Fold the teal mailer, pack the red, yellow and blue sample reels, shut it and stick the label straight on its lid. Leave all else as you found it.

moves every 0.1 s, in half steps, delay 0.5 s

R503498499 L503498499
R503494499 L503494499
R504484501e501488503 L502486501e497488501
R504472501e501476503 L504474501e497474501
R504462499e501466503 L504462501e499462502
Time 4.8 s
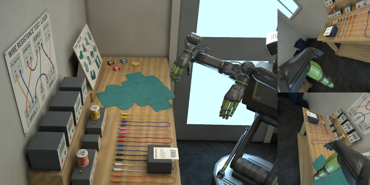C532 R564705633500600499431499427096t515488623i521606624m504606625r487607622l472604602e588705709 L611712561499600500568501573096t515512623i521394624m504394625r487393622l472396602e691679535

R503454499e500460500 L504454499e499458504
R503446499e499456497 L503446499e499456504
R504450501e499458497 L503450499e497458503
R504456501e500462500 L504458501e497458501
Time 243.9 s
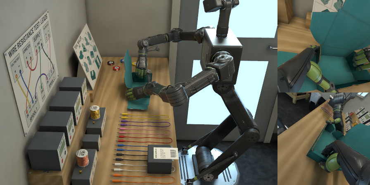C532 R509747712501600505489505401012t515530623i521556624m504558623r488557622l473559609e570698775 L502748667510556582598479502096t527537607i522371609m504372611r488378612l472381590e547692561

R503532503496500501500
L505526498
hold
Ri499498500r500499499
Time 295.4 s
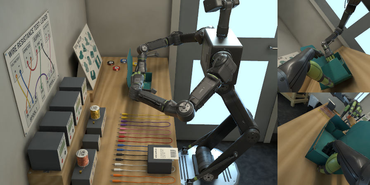C532 R507756709498600496491496400050t515514625i521580625m504579625r487580622l472582609e571703773 L503727650506572569494569428096t515511623i521400626m504396626r487395621l472397603e558714561

Ri500492500 L501502503
Rm501503502
Lt500498501i500497499m500501500r500502500l500501501
Ri499491500 L500498511t500485501i500507499m500511500r500513500l501510505
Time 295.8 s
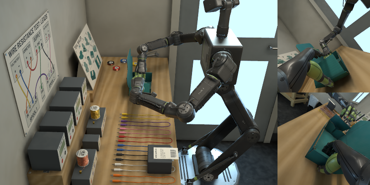C532 R507756709499600496491496401050t515514625i521580625m504579625r487580622l472582609e571703773 L504735654507571570494570429096t515511623i521400626m504396626r487395621l472397603e559719564

L502498524l501509504
L503498529i500508499m500511500r500512500l501509504
L502496524t500508499i500509499m500511499l500505502
L503496520t500495501i500502501m500501500r500501500l499500500
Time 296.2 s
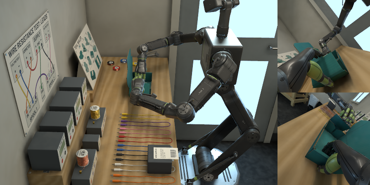C532 R507756709499600496491496400050t515514624i522580625m504579625r487580622l472582609e571703773 L505736655507571571493571430096t515511623i521400626m504396626r487395621l472397603e559720565

Rt500502499 L502498518t501478500i500504501m500499500r500503500e494494504
Ri499491500 L500498517t502462498i500506501m500502500r500504500
L501496515i500512500m500508499
L503498516i500516500m500511499l500499500
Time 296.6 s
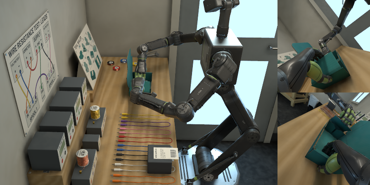C532 R507756709499600496491496400050t515514625i521580625m504579625r487580622l472582609e571703773 L505736659507571570493571430075t515498625i521408625m504407626r487408621l473409608e558720567

Rt500503500m500504502 L502500518t502468497
L503504516i500515500
L502506513
L502510513501500498500
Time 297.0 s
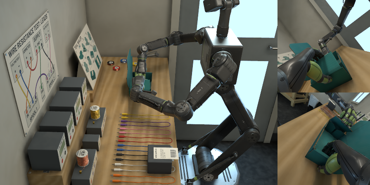C532 R507756709499600496491496400050t515514624i521580625m504579625r487580622l472582609e571703773 L505736662507571570493571429075t515497625i521408626m504408625r487408621l473411609e557719569

L502512511498500499500
Ri500491499 L502514511494500500500
L502516511487500500500
L502516513481500500500
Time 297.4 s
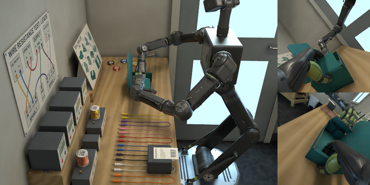C532 R508756709499600496491496400050t515514624i521579626m504579625r487580622l472582609e571703773 L505735664506571570493570429074t515498625i521409626m504408625r487408621l472410609e556719570

Rt501503500m501505501 L503516516477500500500
L503516516472500501500
Rt501504501 L503516516470500500500
L503518516470500500500t501470497i499515500m501511499r501507501
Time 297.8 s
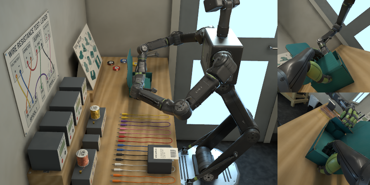C532 R508756709498600496491496400050t515514624i521579626m504579625r487580622l472582609e571703773 L505735665506574567492567427074t515497625i521408626m504408625r487408621l472410609e555718570

L503518516470500502500
L503518516470500502500e476464515
Rm500504502 L503520514471500503500e474464520
L503522514471500503500
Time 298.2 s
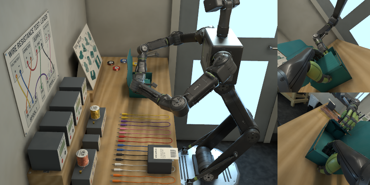C532 R508756709498600496491496400050t515514624i521579625m504579625r487580622l472582609e571703773 L505737667505585552492552415072t515496625i521409626m504408625r487408621l472410609e551712570

L502524511470500502500
L503524510472500501500
Rt500503499 L501522509474500501500
L501516509483500500500
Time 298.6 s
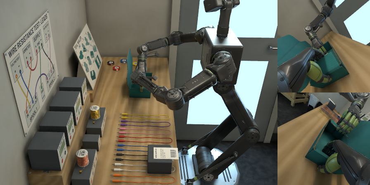C532 R508756709499600497491496400050t515515625i521580625m504580625r487580622l472582609e571703773 L506739668503596529491529405070t515495625i521410626m504410625r488410622l472410609e544703573

L502508507494500500500t502469496i500515499m500511499r500505499l500501500
Lt502467495i500515499l500505500
Rm499504502
Rt501503500 Lt501470496i500512499m500508499r500505500l500503500
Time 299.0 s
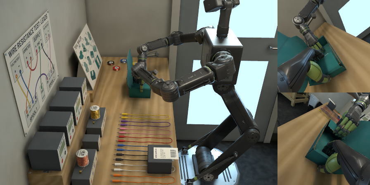C532 R508756709498600497491496400050t515515625i521580625m504580625r487580622l472582609e571703773 L506743669500600506491506401067t515494625i521412626m504412625r488411622l472410609e539695579

Lt501472496i500511499
Ri500490500 Lt501474497i500510499m500507499
Lt501485500i500505500m500504500r500502500
L502502507t500498500i500501500m500501500r500499500
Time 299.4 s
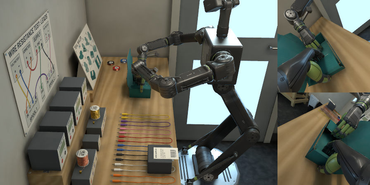C532 R508756709498600496491496400050t515514624i521580625m504580625r487580622l472582609e571703773 L506744669500600497491497400065t515494625i521414626m504414625r488413621l473412609e537693582

L503502510t500501500i500498500m500498500r500498500l500498500
Ri501490499 L503500510504500499500t500503500i500496500m500496500r500496500l500495500
L502498507507500498500t500506500i500490500m500490500r500491500l500491498
L501494504511500498500t500506500i500490500r500492500l500492498
L501490504518498498500t500505501i500495500l500494497
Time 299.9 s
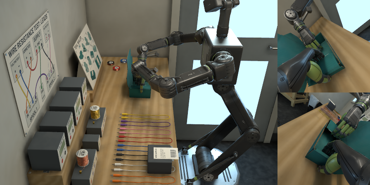C532 R508756709499600496491496400050t515514624i521579626m504579625r487580622l472582609e571703773 L506744669500600497491497400065t515494624i521414625m504414625r488414621l473415609e537693582

L501486503524498498500
L501486498530500498500t500499501
L500484494535500498500t501497500
L499484491537500496500t501496500
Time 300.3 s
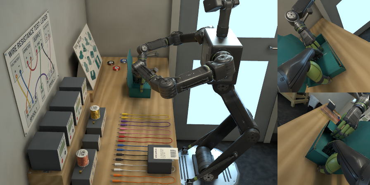C532 R508756709499600496491496400050t515514624i521580626m504580625r487580622l472582609e571703773 L506744671500600499491499400073t515499624i521411625m504411626r488410621l472411609e538694582

L500484489537500496500t501496500e529538472
L500486489536500496500t501496500
Rt500503500 L500486489533500497500t500495500
L499490491527500497500
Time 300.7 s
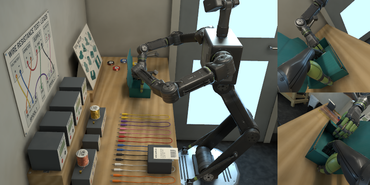C532 R508756709499600496491496400050t515514624i521580626m504580625r487580622l472582609e571703773 L506742672502598517491517402089t514507625i521403626m504403626r488403621l472403606e541699578

Lt500496500
hold
hold
Rm498504501
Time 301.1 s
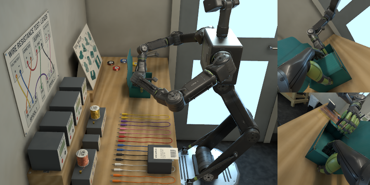C532 R508756709499600496491496400050t515514624i521579625m504579625r487580622l472582609e571703773 L506738670504590544492544410087t515505624i521404626m504403626r488403621l472403606e547708572

Lt500495501m500501500r500502500l501504502
L500500500504500499500t500496501i500511500m500512500r500512500l500515504
L499498497509500499500t500497501r500512500l500514503
L499498496511500500500i500510500m500512500r500512500
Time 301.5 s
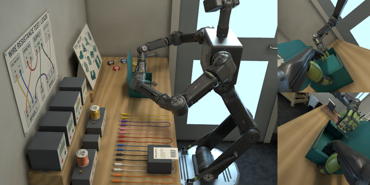C532 R508756709499600496491496400050t515514624i521579625m504579625r487580622l472582609e571703773 L506736669505584554492554416085t515503624i521404626m504403626r488403621l472403606e550712571

L499500496t499499500i500509500m500505500r500505500l500503500
Ri500490499 L499504496504500499500t499500500i500504500m500505500r500505500
Rm500503502 L501504496i500504500m500504500l500501500
L501504498498500499500t500494501i500501500m500501500r500504500l500503500
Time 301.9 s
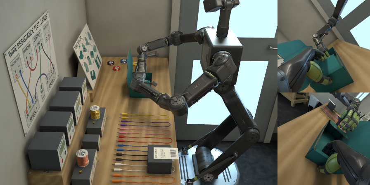C532 R508756709499600496491496400050t515514624i521579625m504580625r487580622l472582609e571703773 L506736669505584554492554416083t515502624i521404626m504404626r488405621l473405607e551713571

L500504500494500500500t500491501i500502500m500500499r500503500
Rt500503499 L499506502489500502500t500490500i500502499m500501499r500503500l500503500
Rm501503501 L501504503484500503500t500493500r500502500
L501506503480500501500t500494500i500502500m500502500r500503500l500502500
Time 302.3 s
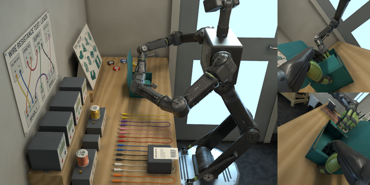C532 R508756709499600496491496400051t515514624i521579625m503580625r487580622l472582609e571703773 L506736668506580560492560420068t515502624i521419626m504418626r488419621l472418609e552715570

Rt500504500i500490499 L499506504476500502500t500494500i500503500m500504500r500504500l500504500
Rm501502502 L501508504471500503500t500494500i500504500m500504500r500504500e475460504
L502508505469500504500t500495500i500504500m500504500r500504500l500504500e472456507
L502508505467500503500t500494500i500505500m500505500r500504500l500504500e474458514
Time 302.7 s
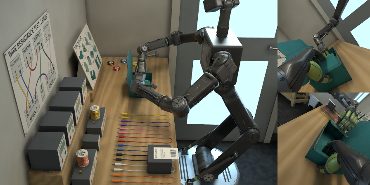C532 R508756709499600496491496400051t515514624i521579625m503580625r487580622l472582609e571703773 L506738667505583556492556418060t515496625i521421625m504420625r488423622l472421609e552714570

L502510507468500501500t500494500i500504500m500505500r500504500l500504500e473462522
L501510509470500502500t500493499i500505499m500506499r500504500l500504500
L501510509469500504500t500493499i500505500m500506500r500505500l500505500
L502510507469500504500i500505500m500506500r500505500l500505500
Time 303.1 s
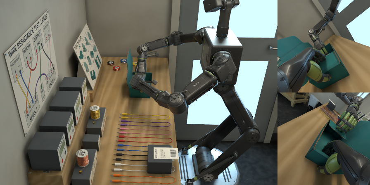C532 R507756709499600496491496400051t515514624i521579625m504580625r487580622l472582609e571703773 L505740667504591541492541409052t515491625i521425625m504423625r488427622l472425609e548708570

Rt499504500i499491500 L502512507469500504500t501494499i500504500r500504500
L500510506478500503500i500503500m500504500r500504500l501504500
Lt500497500i500501500m500502500
Ri499492500m501501502
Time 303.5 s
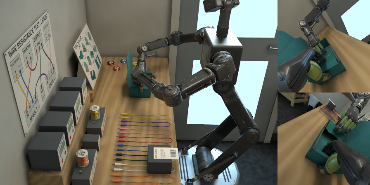C532 R507756709498600496491496400050t515514624i522579625m504580625r487580622l472582609e571703773 L506742668502598518491518402042t515486625i521430625m504428625r488432621l472430609e542699575

Lt500498500i500499500
Lt500499500
L502504501498500499500t500489499i500503499m500501500
Ri499493499m501501501 L500508500492500499500t501482497i500506498m500503499
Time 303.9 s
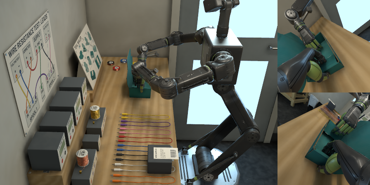C532 R507756709498600496491496400050t515514624i521578625m504580625r487580622l472582609e571703773 L506745668500600497491496400034t515484624i521435625m504434625r488438622l472435609e538693581

L501510498489502500500i500506498r500502499
L502510501493502502500t501482497i500507499m500506499r500503499l500503500
L503508499t500483497i500507499m500506499r500502499
Ri499494500 L501506498503500499500t501482497i499508499m500505499r500501500l500503500
Rm501500502 L501504496t501481496i499509498m500505499l500503500
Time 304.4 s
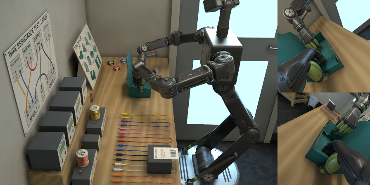C532 R507755709498600496491496401050t515514624i521578626m504580626r487580622l472582609e571703773 L506745668500600495491495400034t515484624i521436625m504435625r488439622l473437609e537693582

L501502496504500499500t501481495i499510497m500505499l500503500
L501502496506500500500t501485497i500508498l500504500
Ri499495500m501500501 L500504494507500498500t501491499i500506499m500503500
L501510492507500498500t501495500i500504499m500503500
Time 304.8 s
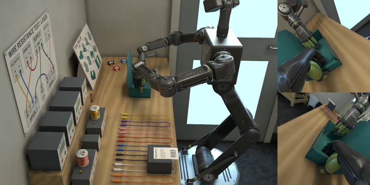C532 R507756709498600496491496400050t515514624i521578625m504580625r487580622l472582609e571703773 L505747666499599489491489401022t515477623i521441624m504439624r488441621l473440609e537692583

Ri499495499 L502520488511500500500t500499500i500503499m500503500r500499500
L503528486513500498500t500500499m500502500
Rm502498501 L503532486511500498500t500501500i500502500m500501500
L501528485507500498500t500501500i500502499r500499501
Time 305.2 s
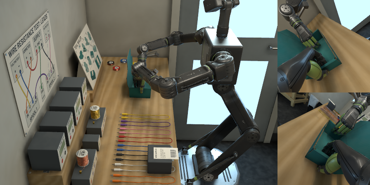C532 R507756709498600496491496400050t515514624i521578626m504580626r487580622l472582609e571703773 L505747665499600492491492401016t515473623i520442625m504442624r488442621l473443609e538693581

Rm502497501 Lr500499501
Rt499502500i499495500m501496501 Lt501500500i500503499
Li500502500
Rt499501500 Lt500501500r500501500
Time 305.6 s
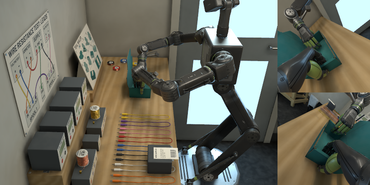C532 R508756710498600496491496401050t515515624i521579625m504582625r487580622l472582609e571703773 L506748665500600501491501400018t515474624i521441625m504441626r488441621l473445609e540697577

Rm501495501 L498516487499500497500t501493499i500507499m501505499r500502499
L499518485501500496500t501483495i499512496m501508497r500503499
Ri500496501 L499518485501498496500t503473491i499518493m501511496r500504498l500502499
Rm502494501 L500516483501498498500t503473490i499518492m500511495
Ri500497501 L499516485501500498500i499518493
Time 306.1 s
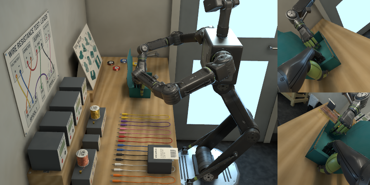C532 R508756710498600496491496400049t515515624i520578625m504581625r487580622l472582609e571703773 L506750665500600506491506401021t515475624i521439626m503439626r488439622l472444609e541699576

Rt500501500 L499516485t503475491
Ri500498500 Lm501511496l501502499
Rm500495500
Ri501499500
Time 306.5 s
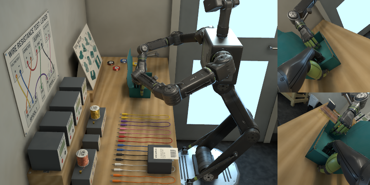C532 R507756709498600496491496400049t515515624i520578625m504581625r487580622l472582609e571703773 L506750665500600508491508401017t515472623i521440626m504440625r487440621l472444609e542700575

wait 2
Rt499500500 L500512489496498499500e499492496
Ri501500500m499495500 L500506489494498500500e496488499
L500502489492498499500
L500500489
Ri501501500 L500498489496498501500
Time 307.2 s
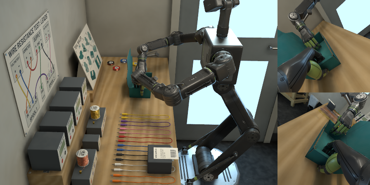C532 R508756710498600496491496400049t515515624i520578625m505580625r487580622l472582609e571703773 L506750665501600510490510401017t515471623i520439626m503440625r487440621l472444609e542701575

Ri502501501
L498498487
L498498489498498499500
Rm499497501 L498498489
